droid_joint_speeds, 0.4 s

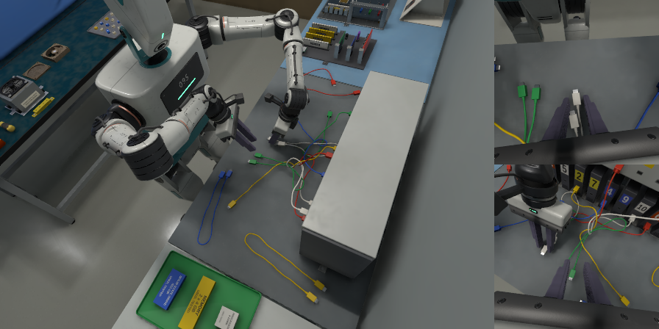R joints 118 17 -107 132 77 -67 96, 361 0 139, 41 17 -89, 38 -92 0, 30. L joints 88 32 -102 96 106 -85 -113, 380 127 24, -34 -3 -94, -10 99 0, 30. Torso joints 321. Base. Camera 712 -481 968, -33 41 -85, 88 46 -13

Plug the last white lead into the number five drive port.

[0.00, 0.00, 0.00, 0.00, 0.00, 0.00, 0.00, 0.76, -0.03, -0.01, -0.01, -0.01, -0.02, 0.02, 0.00, 1.00, 0.000, 0.000, 0.000, 0.000]
